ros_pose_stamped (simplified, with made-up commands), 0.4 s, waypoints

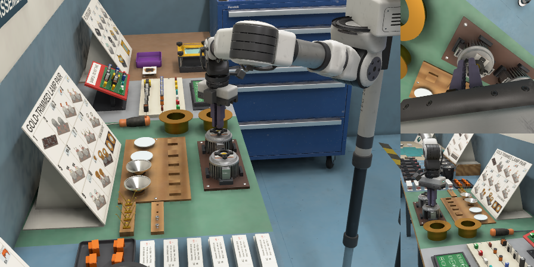R 563 -175 87, 0 0 -100, -69 73 0, 8. Base. Camera 766 1242 741, -10 -90 -43, -99 12 -2
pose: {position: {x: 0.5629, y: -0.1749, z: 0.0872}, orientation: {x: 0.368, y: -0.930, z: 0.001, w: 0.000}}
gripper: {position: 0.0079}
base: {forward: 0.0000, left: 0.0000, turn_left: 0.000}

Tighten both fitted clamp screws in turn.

pose: {position: {x: 0.5634, y: -0.1739, z: 0.0712}, orientation: {x: -0.123, y: -0.992, z: 0.000, w: 0.000}}
gripper: {position: 0.0000}
base: {forward: -0.0001, left: 0.0000, turn_left: 0.000}
